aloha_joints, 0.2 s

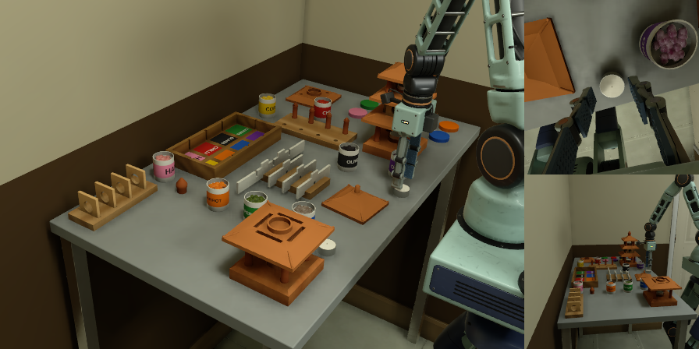R joints 30 19 -11 132 8 30 -46, 292 -223 53, -1 1 -100, -4 -100 -1, 50. Torso joints 399. Base. Camera -94 974 748, 47 -72 -51, -82 -56 4
[0.525, 0.332, -0.200, 2.312, 0.135, 0.516, -0.795, 0.37, 0.399, 0.000, 0.000, 0.000]

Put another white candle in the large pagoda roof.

[0.538, 0.365, -0.188, 2.320, 0.150, 0.474, -0.810, 0.37, 0.399, 0.000, 0.000, 0.000]
